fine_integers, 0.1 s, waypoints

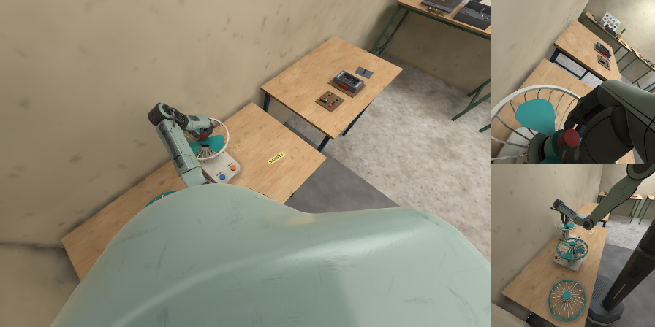R 676 -52 235, 0 0 -100, 20 -98 0, 23, tips 20 35 148, 31 77 150, 8 77 149, -14 52 67. Base. Camera 90 -25 975, 42 -19 -89, -40 -92 0
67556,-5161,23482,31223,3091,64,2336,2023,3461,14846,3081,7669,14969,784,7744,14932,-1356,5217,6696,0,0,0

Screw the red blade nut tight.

67359,-5191,23534,31243,3300,-7,888,2026,3878,14739,3076,7465,14868,782,7539,14827,-1354,5221,6688,-31,0,0
